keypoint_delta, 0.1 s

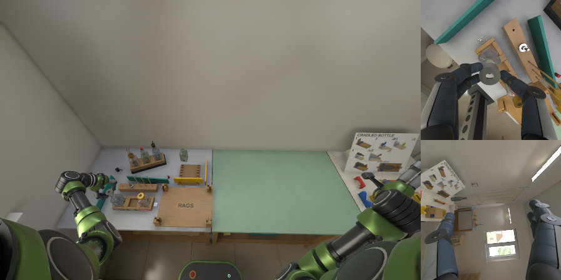R 634 460 263, 81 -4 59, -3 -100 -2, 126, tips 0 -75 146, 12 74 147, -12 74 147. L -559 859 377, 0 100 1, 66 -1 75, 29, tips 0 23 145, 12 -22 146, -12 -23 146. Base. Camera 1042, 0 75 66, 100 0 0

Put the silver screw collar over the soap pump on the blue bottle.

R500500500i500500500m500500500 L501518499490501490509501512t500491497i500507498m500507498 B500500500
